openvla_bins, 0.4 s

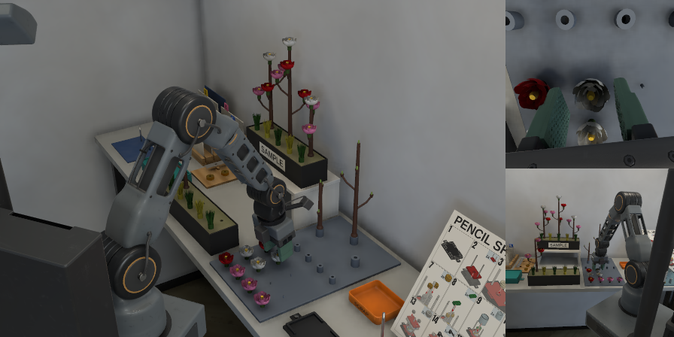R 63 200 1635, 17 81 57, 63 36 -69, 48. Camera 1816, -3 -88 -48

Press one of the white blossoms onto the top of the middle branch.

129 141 135 128 128 128 130
